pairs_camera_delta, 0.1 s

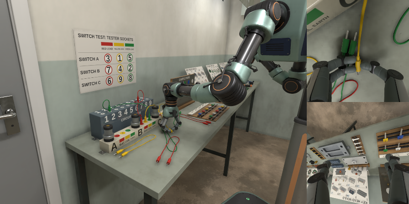R 650 -174 1333, -11 74 66, -78 35 -52, 126, tips 0 -75 146, 12 74 147, -12 74 147. L 91 160 954, 0 96 28, 92 -11 38, 6, tips 0 13 129, 12 -11 130, -12 -10 130. Base. Camera 420, 1 -96 -28

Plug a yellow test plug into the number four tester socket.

R: position x=+0 y=+0 z=+0 | L: position x=-1 y=-8 z=-3 grip=-6 thumb thumb_x=+0 thumb_y=-6 thumb_z=-3 index index_x=+0 index_y=+4 index_z=-2 middle middle_x=+0 middle_y=+4 middle_z=-2 | base forward=+0 left=+0 turn_left=+0.0
